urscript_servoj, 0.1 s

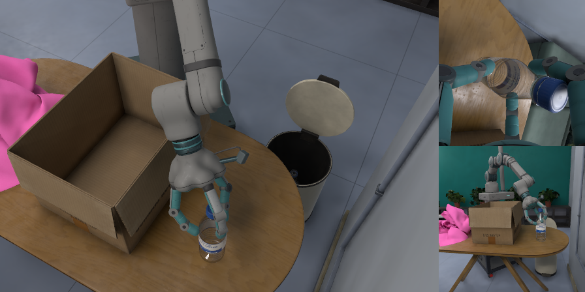R joints 2 46 33 48 28 17 22, 846 -57 739, 61 11 -78, 54 -78 31, 60, tips 0 -39 179, 33 19 178, -36 21 178. Camera 1235 -194 1582, -56 20 -80, 30 95 4
servoj([0.0433, 0.7968, 0.5782, 0.8407, 0.4928, 0.2977, 0.3915])
rq_move(172)
set_thumb([0.000, -0.039, 0.179])
set_index([0.033, 0.019, 0.178])
set_middle([-0.036, 0.021, 0.178])

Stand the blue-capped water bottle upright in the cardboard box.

servoj([0.0427, 0.7716, 0.5745, 0.8598, 0.4808, 0.3046, 0.4047])
rq_move(193)
set_thumb([0.000, -0.027, 0.174])
set_index([0.023, 0.013, 0.174])
set_middle([-0.022, 0.012, 0.173])
